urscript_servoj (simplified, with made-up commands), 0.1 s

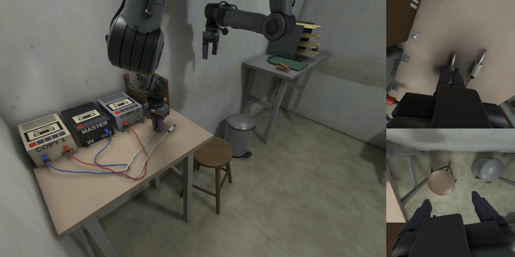R joints -20 -5 14 118 1 -97 -16, 302 -318 219, 0 0 -100, 0 -100 0, 94. L joints 3 28 -51 79 -34 -54 3, 264 170 12, 0 0 -100, -98 -18 0, 12. Torso joints 698. Base. Camera -238 646 533, 44 -66 -61, -82 -57 3
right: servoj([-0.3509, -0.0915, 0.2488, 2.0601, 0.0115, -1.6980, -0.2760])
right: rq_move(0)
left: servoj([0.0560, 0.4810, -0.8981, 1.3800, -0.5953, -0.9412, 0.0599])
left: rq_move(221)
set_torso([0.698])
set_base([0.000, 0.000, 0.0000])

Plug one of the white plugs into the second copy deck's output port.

right: servoj([-0.3508, -0.0915, 0.2480, 2.0603, 0.0115, -1.6982, -0.2754])
left: servoj([0.0365, 0.4963, -0.8669, 1.4299, -0.6351, -0.9645, 0.0896])
left: rq_move(254)
